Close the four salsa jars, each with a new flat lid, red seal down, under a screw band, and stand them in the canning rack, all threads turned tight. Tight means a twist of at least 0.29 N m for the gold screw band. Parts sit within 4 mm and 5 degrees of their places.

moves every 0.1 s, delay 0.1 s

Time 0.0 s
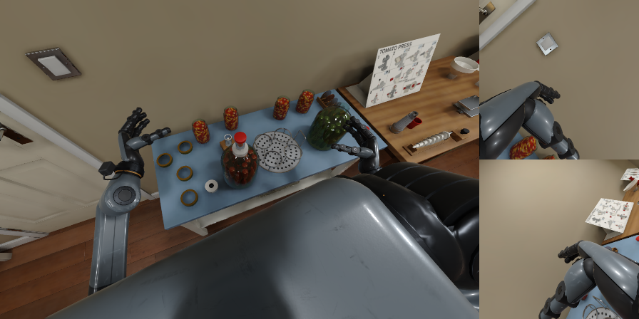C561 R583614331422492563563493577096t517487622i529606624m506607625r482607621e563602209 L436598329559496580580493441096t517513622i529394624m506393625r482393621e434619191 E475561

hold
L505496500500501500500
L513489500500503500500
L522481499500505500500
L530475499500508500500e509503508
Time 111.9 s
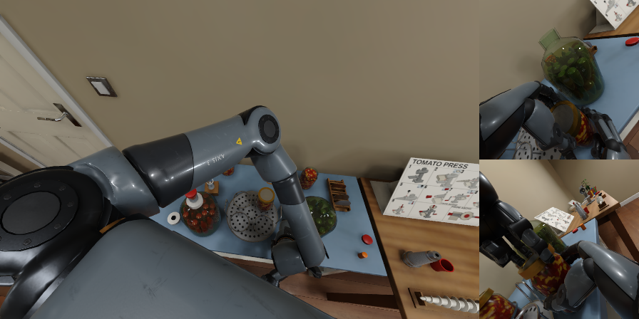C553 R545695284508521597600500492072t516503623i528591625m506591625r486543556e567623220 L544680285500600500463500407065t519497624i527414625m506417625r486457557e506563309 E525553

Rt500499500i500502500m500502500
R500500501t500498500i500502500m500502500
R500498496t500491499i501507500m500508500r500498504
R499495487t501489499i501511499m500512500r500497506
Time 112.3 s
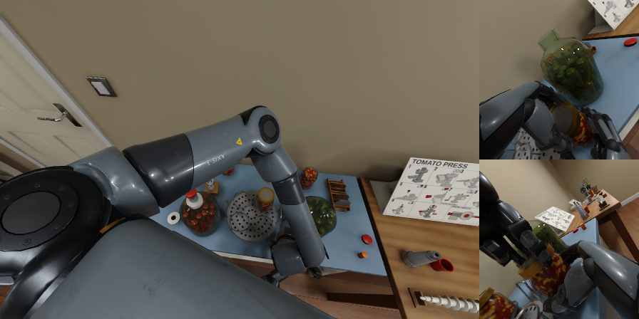C553 R544695284507521598600500493077t516500623i528594625m506594625r486543556e567623220 L544680285500600500462500407065t515496624i527415625m506416625r486457557e506563309 E525553

R498493478t501490499m500511500r500498507 L499494501
R498491473t501495500i500504499m500505500r500499506 L499484500
R498491474t500499500m500501500r500500504e508499482 L498473500500498500500
R498492478i500499500m500499500e505499481 L493464502500493500500t505463495m500520495
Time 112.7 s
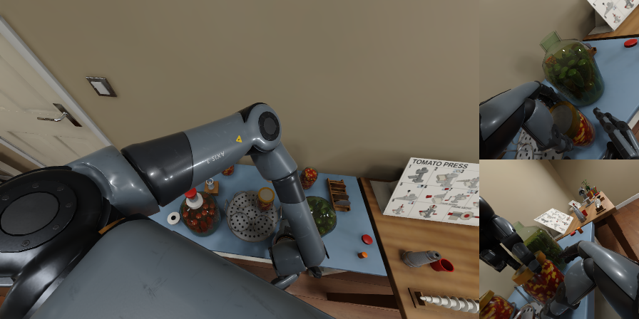C553 R544692274507521597600500493096t517488622i529605624m506606625r487540565e572622213 L544676285500600500462500407065t514496624i527415625m506415625r486457557e505558311 E525553

R499494485r500500501 L485465507500486500500
Rr500500501 L473471512500480500500
L465477517500477500500e477490520
L462482520500475500500e471496522
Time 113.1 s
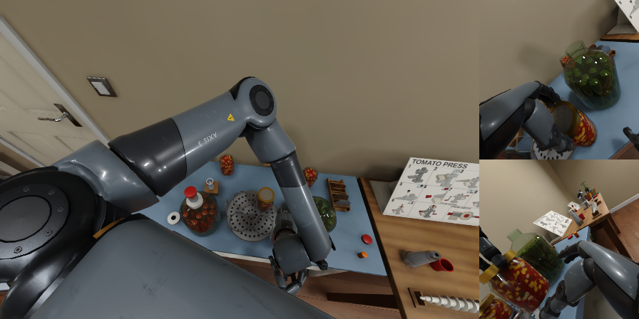C553 R543690269507521598600500493096t517489622i529604624m506605625r487540566e573622210 L537664289500600500481500402065t515496624i527415625m506416625r486457557e501552316 E525553

L460487522500475500500e464501524
L459490523500474500500e462501522
L461492526500474500500t505463495e463496519
L464493530500475500500e464493515
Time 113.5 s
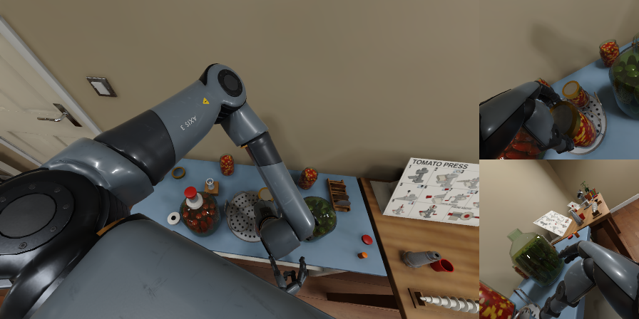C553 R544690269507521598600500493096t517488622i529604624m506605625r487540567e573622210 L520658298500600500520500402065t515496624i527415625m506416625r486457557e486552325 E525553

L468493536500475500500
L475493542500475500500
L482494546500475501500
L487497546500475501500
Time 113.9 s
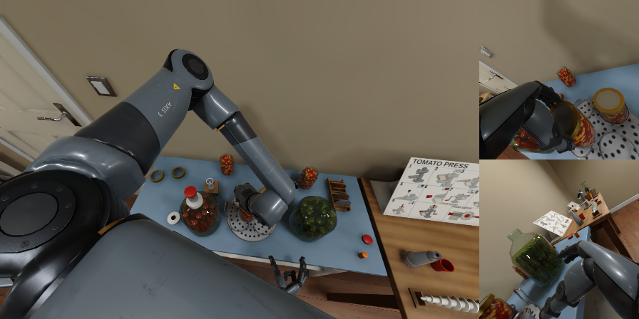C553 R544689269507521598600500493096t517488622i529604624m506605625r487540567e574622210 L506655314501600500555499417065t516497624i527415625m506416624r486457557e470548331 E525553

L491503539500477500500
R500500499 L495511527500481500500
L497516516501486500500
L499515507501493499500
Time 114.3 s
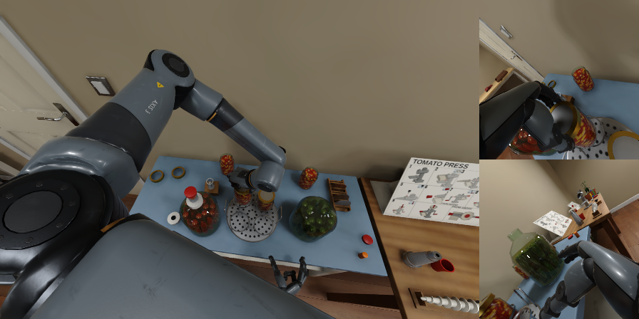C553 R544689269507521598600500493096t517488622i529604624m506605625r487540567e574622210 L501658331500600499581500441065t517497624i527415625m506416625r486457557e462550332 E525553

L500509501
L500502499500499500500
hold
hold
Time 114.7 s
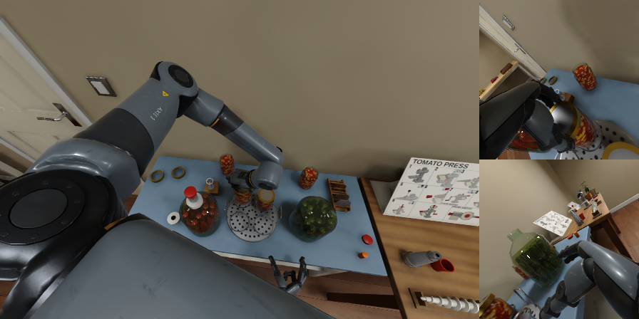C553 R544689269507521598600500493096t517488622i529604624m506605625r487540567e573622210 L501663333500600500585500447065t517497624i527415625m506416624r486457557e463554332 E525553

hold
hold
hold
hold
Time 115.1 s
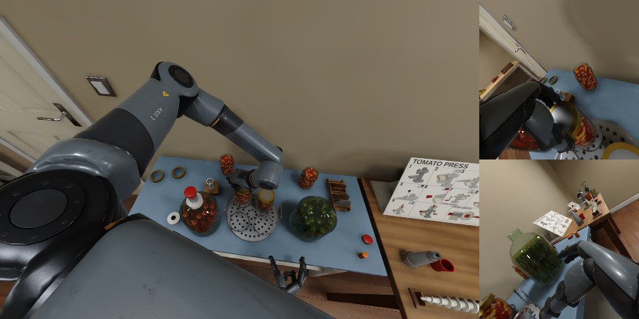C553 R544689269507521598600500493096t517488622i529604624m506605625r487540567e573622210 L501663333500600500585500447065t517497624i527415625m506416624r486457557e463554332 E525553

L500497499
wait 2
L499502498502500497500
L498507497503499495500
L498513497503499496500
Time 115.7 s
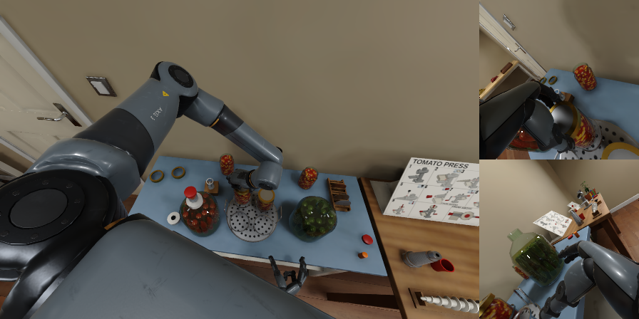C553 R543690269507521598600500493096t517488622i529604624m506605625r487540567e573622210 L501665332503600502585498447065t517497624i527415625m506416625r486457557e462555332 E525553

L500517498501500497500
L501519499
L501518499
L501516498
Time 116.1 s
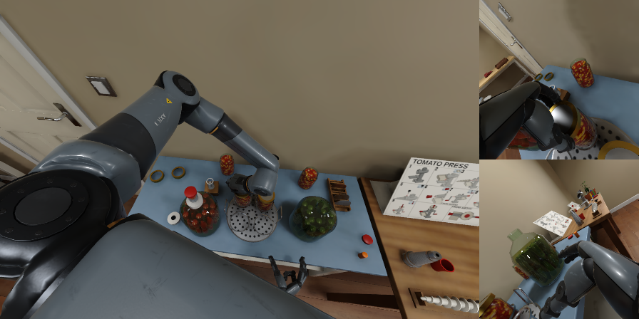C553 R544689269507521598600500493096t517488622i529604624m506605625r487540567e574622210 L501672332506600503585497448065t517496624i527414625m506416624r486457556e463559332 E525553

L501510499
L501507499
L501506498
hold
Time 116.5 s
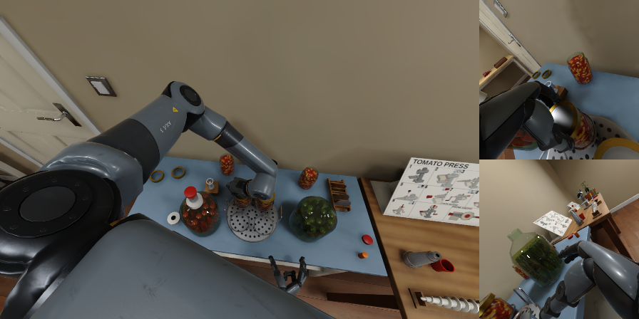C553 R544689269507521598600500493096t517488622i529604624m506605625r487540567e573622210 L501678332506600503585497448065t517496624i527414625m506416624r486457557e465564330 E525553

hold
L500498500500500500500
hold
hold
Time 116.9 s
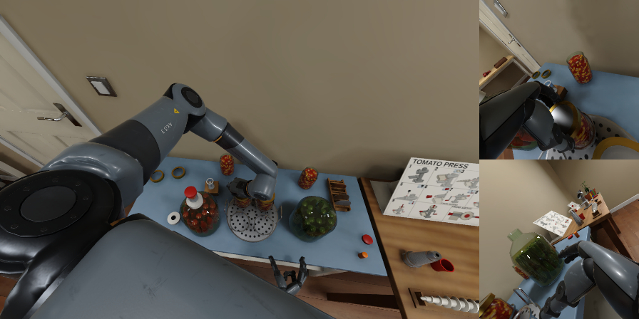C553 R544690269507521598600500493096t517488622i529604624m506605625r487540567e573622210 L501678333505600504585498447065t517497624i527414625m506416624r486457557e465565330 E525553

hold
hold
L500498499500500500500
hold
hold
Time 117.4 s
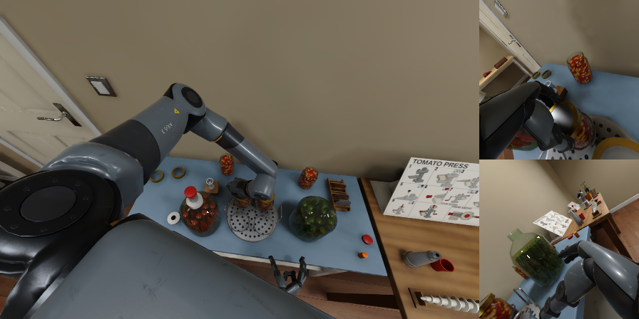C553 R544689269507521598600500493096t517488622i529604624m506605625r487540567e574622210 L501678332505600504585498448065t517497624i527414625m506416624r486457557e465565330 E525553

hold
R510504497502505504500t500503501i499494501m500498500 L500501499500500499500t502471498i499514499m500514498
R521508495503510510500t500508501i499488501m500492500 L500503498t501490500i500505500m500505499
R533508496505513515500t500512501i499486501m500488500 L500502497499500499500t500501500i500499500m500499500
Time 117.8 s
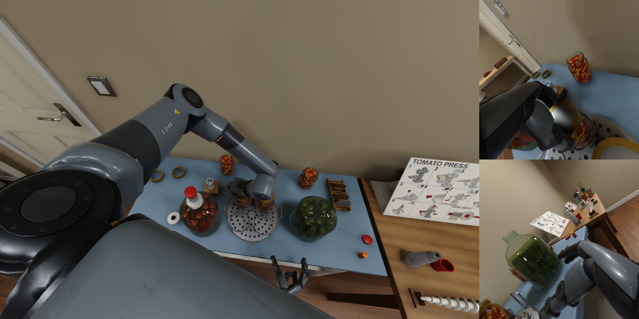C553 R548691268512519597599507486091t517492623i528598625m506602625r487540567e574622209 L501679333505600504585498448066t518497624i527414625m506416624r486457556e466565330 E525553

R542505498508515519500t500512500i499488500m500488500 Li500499500m500499500
R547500500510517522500t500511500i499489500m500488500 Lt499502500i500499500m500499500
R549495502511517523500t500512500i499489500m500488500 L500499499t499502500i500499500m500498500
R548490504513517523500t500514500i499489500m500488500 L500489499t500505500i501494500m500493500r500501502
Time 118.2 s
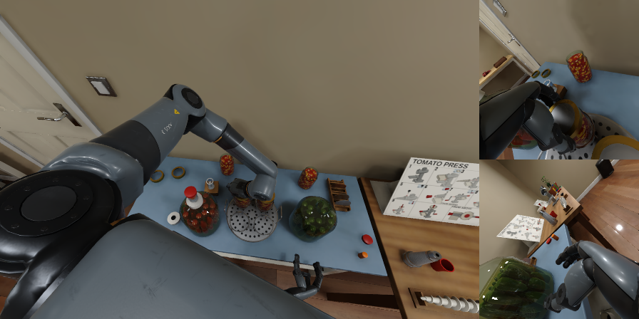C553 R566692268528513595588537469063t517505624i527584625m506588625r487540567e581619205 L501679332506600503585497448070t517499624i527411625m506414624r486457556e465565330 E525553

R546486505513517522500t500512500i499488500m500488500 L499478501501500499500t500510499i501490500m500486500r500501505
R544484506513516521500t500510500i499488500m500488500 L497472505504498498500t500512498i501488500m500483500r500502506
R543482507513517521500t500509500i499488500m500488500 L494472511509496495500t500507499i501493500r500502506
R541481508513518521500t500509500i499494500m500488500 L488483526515494492500i500495499m500495500r500501505
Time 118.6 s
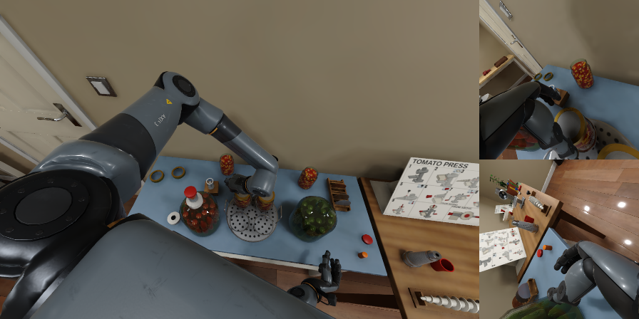C553 R587686270548508587560570460034t517520624i525569625m506572625r487540567e595611200 L500669334509599508586497449096t517511622i529398625m506398625r487459562e462559332 E525553

R539481508514518521500t500510500i500496500m500494500 L482496541520493490500
R536481509514518520500t500504500m500496500e520477492 L477504547522492491500r500500502
R534480509513519519500t500504500 L476507547523491493500
R532481510513520518500t500503499i500497499m500497499 L475507544521491495500
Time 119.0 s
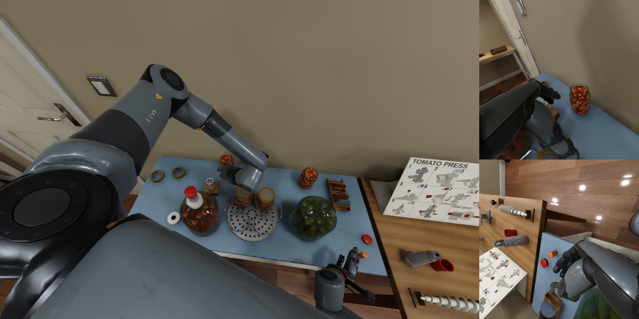C553 R605677273568510572523591466017t517529624i525563625m506564625r487540567e605600195 L492668352519590538591499458096t517512622i529396624m506395624r487460566e457556333 E525553

R530483510513521518500t500502500i500500499m500499500 L477507537517491496500
R527484510513521518500 L482505528512493496500
R524485511512521517500i500501500 L487503519508496495500
R521487512512521517500 L493501510
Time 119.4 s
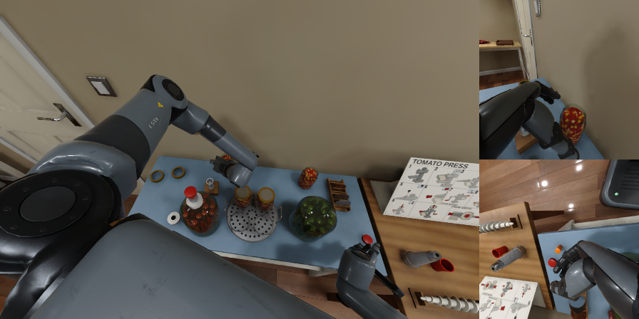C553 R618670277584519550487598484014t517531624i525563624m506562625r487540567e610593192 L483670368519578560595501469096t517512622i529396624m506395624r487460566e455561332 E525553

R519489513513522516500 L497500503
R516491515512523516500
R514494516512523516500
R512496518512524515500
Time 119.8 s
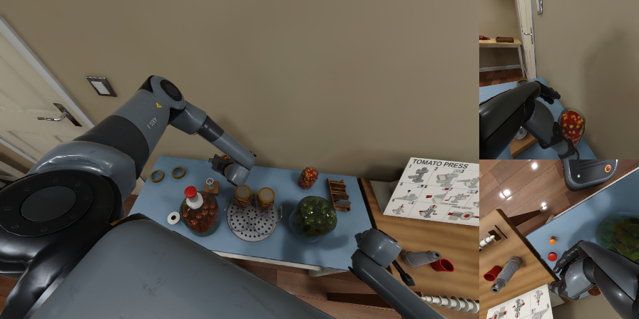C553 R626666282591534525462592511014t517531624i525562624m506562625r487540567e611591193 L482670370519576561595500470096t517512622i529396624m506395624r487460566e453561332 E525553

R509499519512524515500
R506501521511524514500
R504503523512524514500
R502505525512524514500
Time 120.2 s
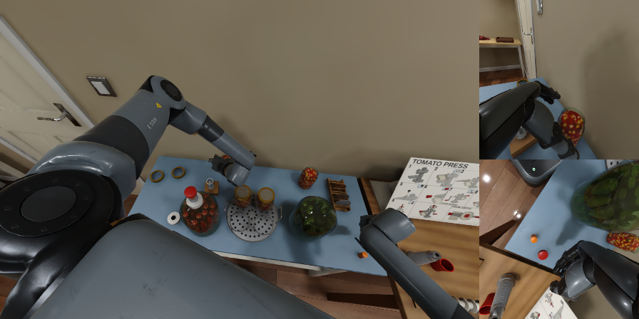C553 R630667290585552499453577543014t517531624i525562624m506562625r487540567e609596198 L482670370519577561595500470096t517512622i529396624m506395624r487460566e454561332 E525553

R501507527511524514500
R500509529511524515500
R499510531512524515500
R498511533512524514500
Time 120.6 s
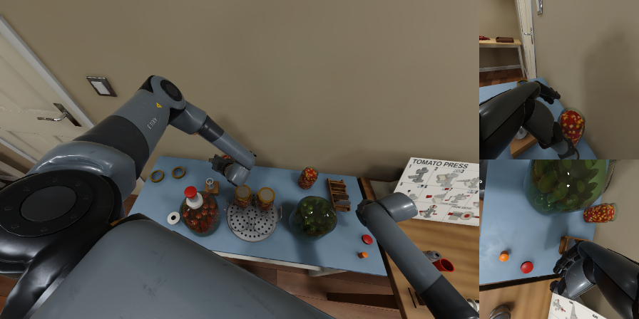C553 R630672302567572480460557572014t517531624i525562624m506562625r487540567e604603208 L482670370519577561595500470096t517512622i529396624m506395624r487460566e453561332 E525553

R497511534512523514500
R498510535513523515500
R499510535513523516500
R500508535514522516500
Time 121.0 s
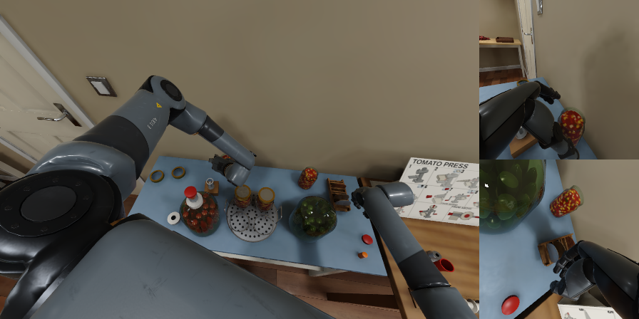C553 R627678319535590475483532593014t517531624i525562624m506562625r487540567e596609224 L482670370519577561595500470096t517512622i529396624m506395624r487460566e454561332 E525553

R501505534514521515500
R503501532514520515500
R505499527513518514500
R505499520511514511500
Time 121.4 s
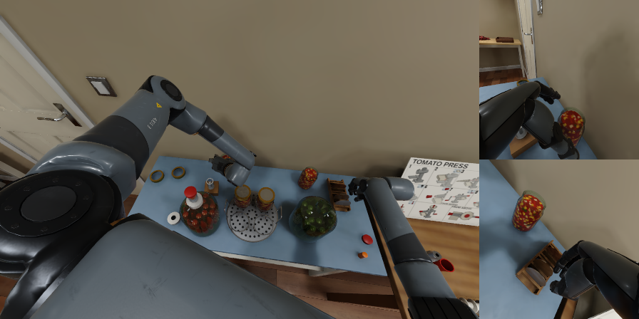C553 R627679333507599488507512599014t517531624i525562624m506562625r487540567e592609234 L482670370519577561595500470096t517512622i529396624m506395624r487460566e454561332 E525553

R503498513508510507500
R501498506504505503500
R501499502
hold
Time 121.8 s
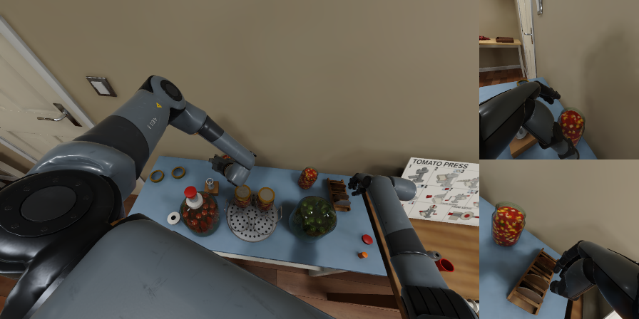C553 R628679337499600494516506598014t517531624i525562624m506562625r487540567e591609236 L482670370519577561595500470096t517512622i529396624m506395624r487460566e454561332 E525553

hold
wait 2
R495509500501499500500 L495509504
R490518501501498500500 L491518507
R489522502 L491523510
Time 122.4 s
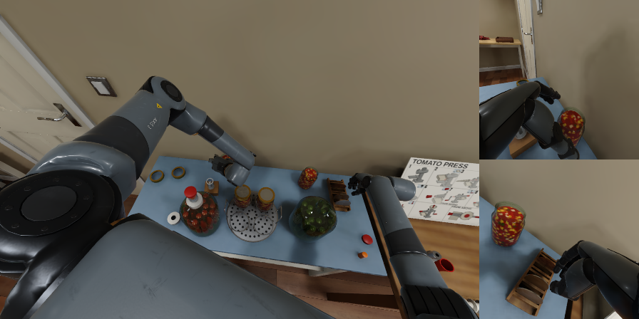C553 R627680337499600495516505599014t517531624i525562624m506562625r487540567e590609237 L481672371519577561595500470096t517512622i529396624m506395624r487460566e453562332 E525553

R492520503500499500500 L494524512
R496519500 L498523513
R499515499 L502520513
R501508499 L504517511
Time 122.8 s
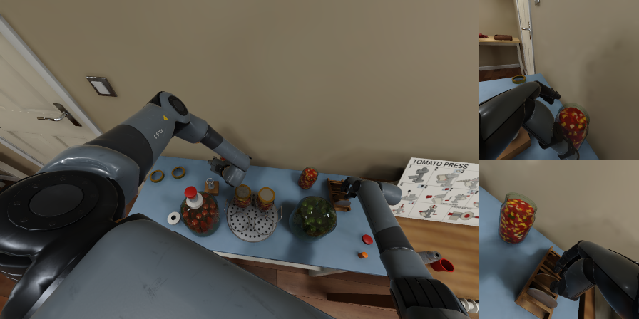C553 R624690338499600495514505599014t517531624i525562624m506562625r487540567e587609240 L479682375519577561595500470096t517512622i529396624m506395624r487460566e455571330 E525553

R500503499 L503514509
L501508506
hold
hold
